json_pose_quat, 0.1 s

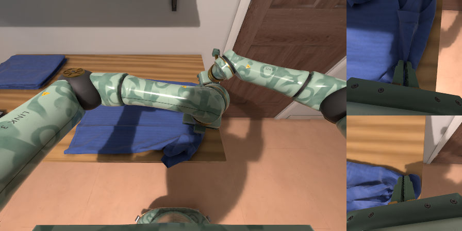R 700 -146 796, 54 17 -82, 29 -96 0, 3. L 461 -93 788, 28 -6 -96, -21 -98 0, 6. Base. Head 0 54. Camera 212 0 1205, 58 0 -81, 0 -100 0
{"right": {"position": [0.700, -0.146, 0.796], "rotation": [0.045, -0.944, -0.139, -0.295], "gripper": 0.003}, "left": {"position": [0.461, -0.093, 0.788], "rotation": [0.014, 0.984, -0.104, 0.145], "gripper": 0.006}, "base": [0.000, 0.000, 0.000], "head": [-0.001, 0.948]}

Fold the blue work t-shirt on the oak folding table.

{"right": {"position": [0.699, -0.145, 0.800], "rotation": [0.045, -0.944, -0.139, -0.297], "gripper": 0.001}, "left": {"position": [0.460, -0.092, 0.791], "gripper": 0.007}, "head": [-0.001, 0.946]}
